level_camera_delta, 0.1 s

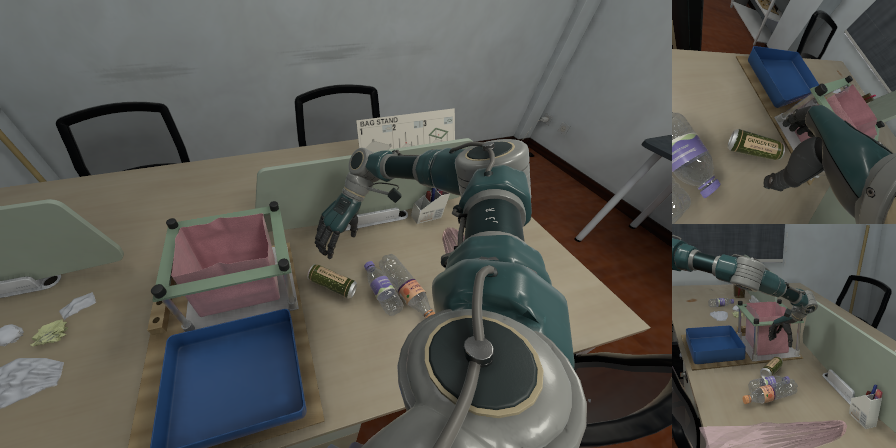R 14 593 513, -1 100 0, -69 -1 -72, 85, tips 15 -3 124, 21 97 125, 4 97 125, -12 98 122, -28 97 106. Base. Head -50 45. Camera 1513, 0 71 70, 100 0 0

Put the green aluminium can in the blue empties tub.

R484524488501481499499t500500500m500500500r500500500l500501500 B500500500 E500500
